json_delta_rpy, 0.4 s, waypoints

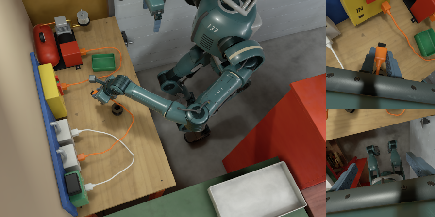R 351 -34 1180, 0 0 -100, 0 -100 0, 110. L 616 83 921, 38 -42 -82, -72 -69 2, 24. Base. Camera 684 731 2099, -24 -38 -90, -93 35 10

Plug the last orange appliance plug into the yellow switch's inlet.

{"right": {"position": {"x": -0.1, "y": 0.0, "z": 0.0}}, "left": {"position": {"x": 59.9, "y": -28.4, "z": -47.5}, "rotation": {"roll": -7.3, "pitch": -8.2, "yaw": 25.3}, "grip": 0.01}, "base": {"forward": 0.1, "left": 0.0, "turn_left": 0.0}}
